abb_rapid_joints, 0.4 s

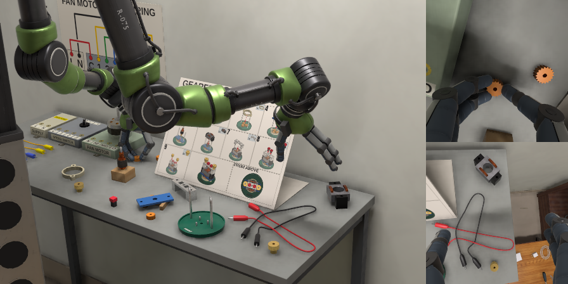R joints 9 8 88 36 -99 55, 558 -221 181, 34 0 -94, 39 -91 14, 126, tips 0 -75 146, 12 74 147, -12 74 147. L joints 39 -5 74 42 -73 78, 372 365 18, 0 0 -100, 66 -75 0, 12, tips 0 14 145, 12 -15 147, -12 -14 146. Torso joints 832. Base. Camera -336 -1391 855, 44 81 -39, 87 -50 -4
T_ROB_R: MoveAbsJ [8.6,7.8,87.6,35.8,-98.8,54.7], vmax, fine, tool0;
T_ROB_R: g_MoveTo 126.1;
T_ROB_R: Set_thumb [0.0,-74.9,145.6];
T_ROB_R: Set_index [11.5,73.6,146.7];
T_ROB_R: Set_middle [-11.5,73.6,146.7];
T_ROB_L: MoveAbsJ [39.1,-4.7,74.2,42.4,-73.2,78.1], vmax, fine, tool0;
T_ROB_L: g_MoveTo 11.6;
T_ROB_L: Set_thumb [0.0,14.5,144.8];
T_ROB_L: Set_index [11.5,-14.7,146.6];
T_ROB_L: Set_middle [-11.5,-13.8,146.0];
Set_torso [831.7];
Set_base [0.0,0.0,0.0];

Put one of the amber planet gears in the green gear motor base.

T_ROB_R: MoveAbsJ [8.6,7.7,87.7,35.9,-98.9,54.7], vmax, fine, tool0;
T_ROB_L: MoveAbsJ [36.3,-10.9,88.9,41.5,-82.7,73.1], vmax, fine, tool0;
T_ROB_L: g_MoveTo 0.0;
T_ROB_L: Set_thumb [0.0,6.2,141.7];
T_ROB_L: Set_index [11.5,-6.7,144.1];
T_ROB_L: Set_middle [-11.5,-7.7,143.7];
Set_base [0.1,0.0,0.0];
